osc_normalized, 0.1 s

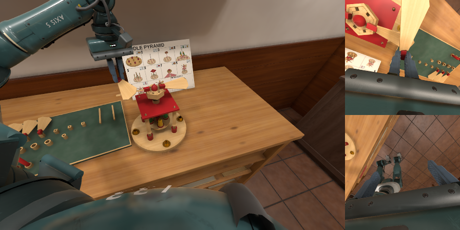R 387 -286 534, 0 0 -100, 0 -100 0, 110. L 414 357 312, -5 3 -100, -84 54 6, 11. Base. Head 23 46. Camera 104 31 558, 64 27 -72, 39 -92 0

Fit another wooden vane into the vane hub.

[0.000, 0.000, 0.000, 0.000, 0.000, 0.000, -1.00, 0.042, -0.114, -0.002, -0.005, 0.006, -0.209, 0.89, 0.000, 0.000, 0.000, 0.000, 0.000]
